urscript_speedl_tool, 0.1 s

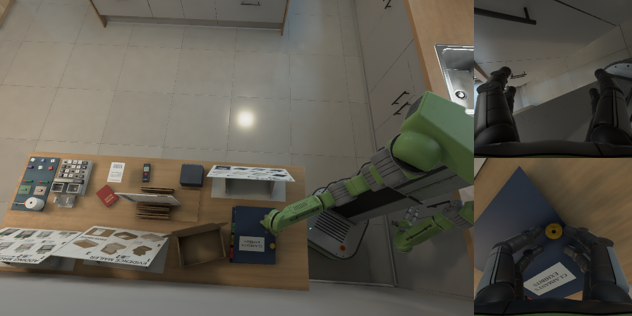R 175 1377 150, 0 100 0, 75 0 -66, 34, tips 18 -25 147, 18 25 146, -18 24 147, -18 -24 146. L 975 1500 221, 53 57 62, -32 82 -48, 126, tips 19 74 147, 18 -74 146, -18 -74 147, -18 74 147. Base. Camera 2199, 0 93 36, 100 0 0

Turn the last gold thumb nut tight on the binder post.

speedl(in_tool([0.002, 0.040, 0.002, 0.01, 0.00, -2.21]), a=5) # right
rq_move(187) # right
set_thumb([0.000, 0.000, 0.000]) # right
set_index([0.000, 0.000, 0.000]) # right
set_middle([0.000, 0.000, 0.000]) # right
set_ring([0.000, 0.000, 0.000]) # right
speedl(in_tool([0.000, 0.000, 0.000, 0.00, 0.00, 0.00]), a=5) # left
rq_move(0) # left
set_thumb([0.000, 0.000, 0.000]) # left
set_index([0.000, 0.000, 0.000]) # left
set_middle([0.000, 0.000, 0.000]) # left
set_ring([0.000, 0.000, 0.000]) # left
set_base([0.000, 0.000, 0.00])
